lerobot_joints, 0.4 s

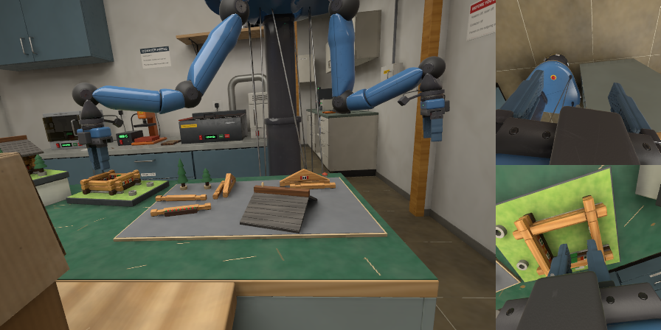R joints 67 31 69 0 -99 -39, 287 -711 103, 0 0 -100, -47 -88 0, 26. L joints 35 -5 118 0 -108 27, 351 405 110, 7 5 -100, 88 -47 4, 94. Torso joints 843. Base. Camera 1175 -316 271, -97 9 -23, 11 99 -7
{"right_j1.pos": 67.3, "right_j2.pos": 30.5, "right_j3.pos": 68.7, "right_j4.pos": 0.0, "right_j5.pos": -98.8, "right_j6.pos": -39.3, "right_grip.pos": 27, "left_j1.pos": 35.0, "left_j2.pos": -4.9, "left_j3.pos": 118.0, "left_j4.pos": 0.0, "left_j5.pos": -108.2, "left_j6.pos": 27.1, "left_grip.pos": 100, "t1.pos": 842.6, "forward.pos": 0.0, "left.pos": 0.0, "turn_left.pos": 0.0}

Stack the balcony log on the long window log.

{"right_j1.pos": 57.7, "right_j2.pos": 24.2, "right_j3.pos": 78.8, "right_j4.pos": 0.0, "right_j5.pos": -103.0, "right_j6.pos": -15.1, "right_grip.pos": 44, "left_j1.pos": 35.0, "left_j2.pos": -5.0, "left_j3.pos": 118.1, "left_j4.pos": 0.0, "left_j5.pos": -108.2, "left_j6.pos": 27.1, "left_grip.pos": 100, "t1.pos": 842.5, "forward.pos": 0.2, "left.pos": -0.1, "turn_left.pos": 0.0}
